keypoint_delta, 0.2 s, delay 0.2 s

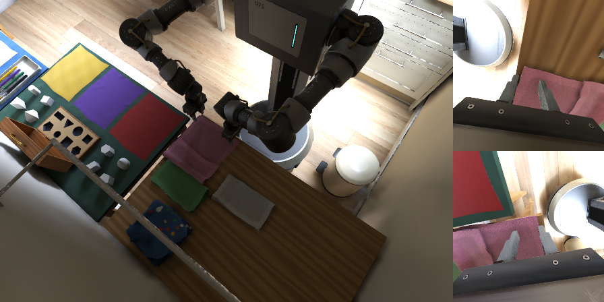R -223 1115 633, -3 100 -4, 60 5 80, 40. L -54 1126 513, -3 100 -4, -61 -6 -79, 40. Base. Camera 1949, -7 93 37, 100 8 0

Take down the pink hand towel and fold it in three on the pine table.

R505527505504501504498500497 L501518500506500507495499493 B500500500
